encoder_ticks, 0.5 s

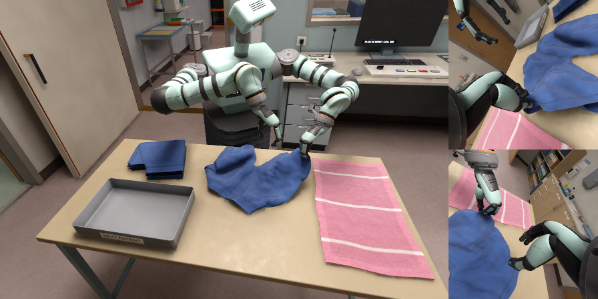R joints 97 57 -54 100 107 -98 70, 578 -104 212, -7 -3 -100, 91 41 -7, 41, tips 13 14 104, 18 66 105, 3 68 105. L joints 83 46 -51 89 109 -75 8, 589 40 114, 2 -5 -100, -37 93 -5, 0, tips 13 -30 105, 18 -43 106, 3 -42 106. Torso joints 156. Base. Camera 1143 -416 653, -77 22 -60, 32 95 -5
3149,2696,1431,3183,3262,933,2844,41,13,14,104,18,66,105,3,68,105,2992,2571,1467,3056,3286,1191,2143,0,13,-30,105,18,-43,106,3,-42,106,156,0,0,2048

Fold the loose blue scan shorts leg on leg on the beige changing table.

3048,2728,1444,3184,3138,1021,2806,40,12,13,104,18,65,105,3,66,105,2992,2571,1467,3056,3287,1190,2143,0,20,-76,75,14,-12,86,5,-27,95,156,0,0,2048
